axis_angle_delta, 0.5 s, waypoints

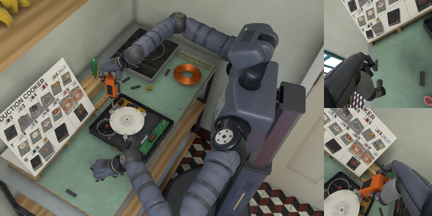R 593 -48 1097, -1 -1 -100, 99 -13 -1, 36, tips 13 21 124, 23 70 125, 6 72 126, -10 43 56, -22 42 51. L 491 312 963, 0 0 -100, -100 -7 0, 14, tips 18 -26 107, 17 -67 108, 6 -44 74, -10 -40 66, -21 -39 59. Base. Camera 209 910 2253, 9 -61 -79, -96 -25 8

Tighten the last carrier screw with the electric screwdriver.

right position: 0.9 0.2 -0.9; rotation: 0.18 -0.98 0.00 0.5; gripper: 2.0; thumb: 0.5 4.0 -1.5; index: -0.2 -2.0 -0.6; middle: -0.1 -2.1 -0.9; ring: 0.0 0.0 0.0; little: 0.1 0.0 0.0
left position: -0.1 0.0 0.0; gripper: 1.4; thumb: 0.0 0.0 0.0; index: 0.0 0.0 0.0; middle: 0.0 0.0 0.0; little: 0.0 0.0 0.0
base: 0.0 0.0 0.0
